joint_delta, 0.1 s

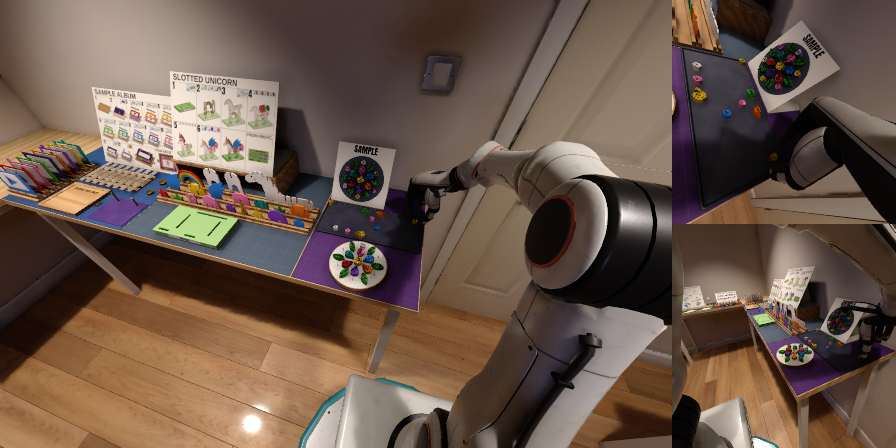R joints 4 16 101 27 48 -83, 670 64 48, 0 0 -100, 77 64 1, 24, tips 21 35 177, 22 98 178, 9 62 105, -14 57 93, -30 55 85. Torso joints 324. Camera 20 177 611, 68 17 -71, 25 -97 0

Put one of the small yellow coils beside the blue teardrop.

R502501507508494493492t500504499i500497499m499500500r500500499l500500499
